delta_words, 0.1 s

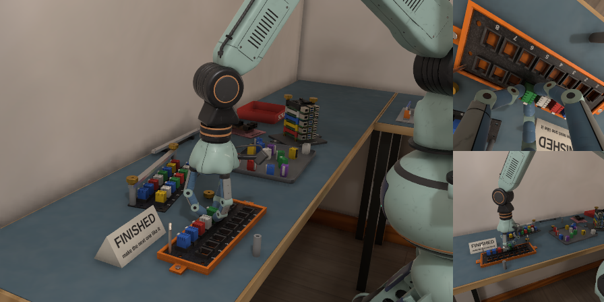R -9 426 840, -1 100 -1, -45 -1 -89, 17, tips 0 -14 146, 16 9 146, -14 9 146. Base. Camera 465, 2 34 94, 100 -5 0

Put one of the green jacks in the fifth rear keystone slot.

R down 1 away 1 tipaway 0 open 2t500498500i502501500m498501500 B500500500
